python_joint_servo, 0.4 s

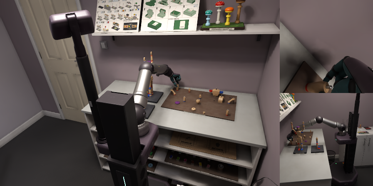R joints -8 67 -15 46 -24 36 22, 809 -55 66, -5 -40 -91, 99 -13 0, 9, tips 15 30 124, 15 64 125, 7 44 66, -9 40 58, -21 40 53. Torso joints 645. Base. Camera -644 -398 859, 77 39 -50, 39 -91 -10
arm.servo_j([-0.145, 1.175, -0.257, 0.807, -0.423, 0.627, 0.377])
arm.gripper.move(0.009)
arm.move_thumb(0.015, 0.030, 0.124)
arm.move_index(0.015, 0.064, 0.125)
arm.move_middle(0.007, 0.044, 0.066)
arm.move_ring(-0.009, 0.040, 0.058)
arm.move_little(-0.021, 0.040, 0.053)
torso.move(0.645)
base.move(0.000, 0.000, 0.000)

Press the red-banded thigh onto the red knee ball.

arm.servo_j([-0.117, 1.097, -0.216, 0.868, -0.400, 0.604, 0.332])
arm.gripper.move(0.000)
arm.move_thumb(0.017, 0.047, 0.119)
arm.move_index(0.018, 0.048, 0.120)
arm.move_middle(0.007, 0.044, 0.063)
arm.move_ring(-0.010, 0.041, 0.057)
arm.move_little(-0.021, 0.041, 0.051)
